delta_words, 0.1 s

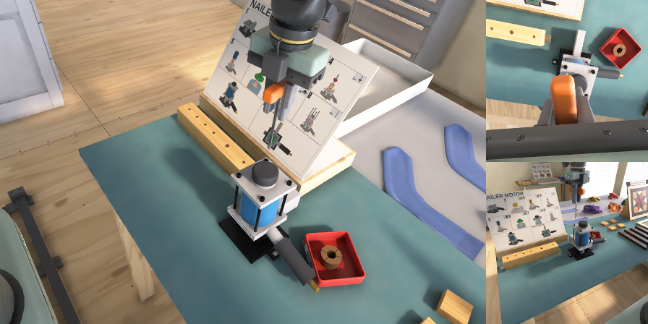R 89 344 473, 0 100 0, 80 0 -59, 19. Camera 1474, 7 71 70, 100 -9 0

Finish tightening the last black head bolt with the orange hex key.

R right 1 down 20 away 5 ccw 21 close 19
